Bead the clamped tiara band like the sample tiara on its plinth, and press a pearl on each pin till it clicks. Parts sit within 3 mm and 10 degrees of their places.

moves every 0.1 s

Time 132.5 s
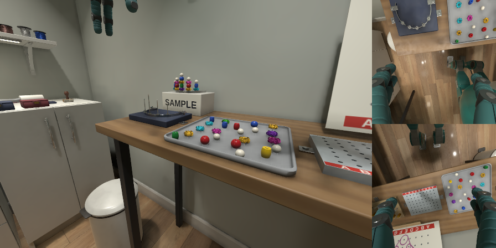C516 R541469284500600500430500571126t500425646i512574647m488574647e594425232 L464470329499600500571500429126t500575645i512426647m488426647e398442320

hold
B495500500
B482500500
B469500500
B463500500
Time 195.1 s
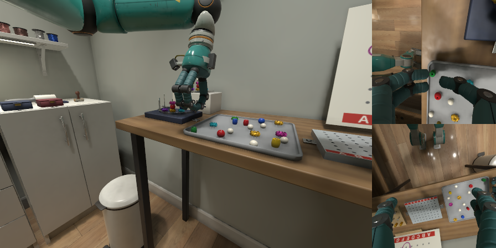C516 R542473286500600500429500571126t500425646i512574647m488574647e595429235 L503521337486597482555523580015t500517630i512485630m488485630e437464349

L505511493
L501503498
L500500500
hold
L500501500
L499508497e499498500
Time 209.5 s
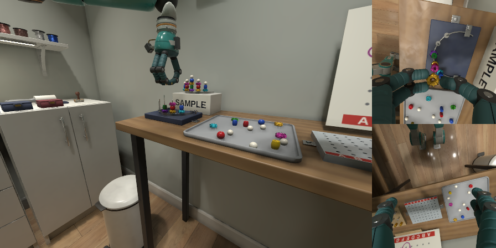C516 R542470281500600500430500571126t500425646i512574647m488574647e595425230 L486502366501600500552500585015t500517629i512484631m488485631e418446334

L488501508500507501500
hold
hold
hold
L500509499
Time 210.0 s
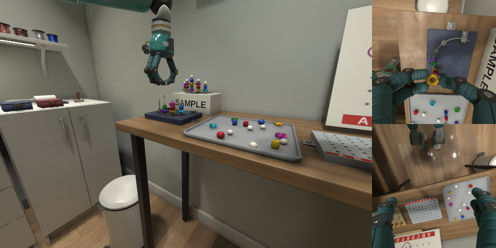C516 R542470281500600500430500571126t500425646i512574647m488574647e595425230 L483502368500600500557500582015t500517629i512484631m488485631e417446333

L500518499
L500518500
L501514500
L500513500
L500513500
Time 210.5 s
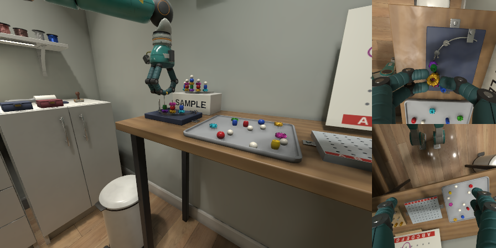C516 R542470281500600500430500571126t500425646i512574647m488574647e595425230 L483510368500600500557500582015t500517629i512484631m488485631e417447333

L500514500i500502499
L500516500
L500514500
L500510500t500499500
L500505500500501500500i500501500
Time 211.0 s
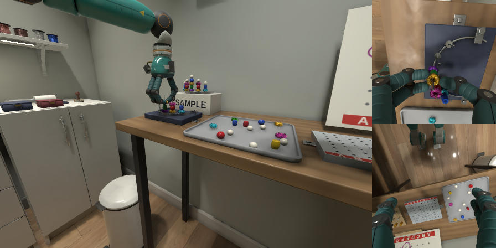C516 R542470281500600500430500571126t500425646i512574647m488574647e595425230 L483518368500600500557500582015t500517629i512485631m488485631e417448334

Lt500501500i500499500m500499500
Lt500502500i500497500m500497500
Lt500504500i500496500m500496500
hold
Lt500502500m500497500
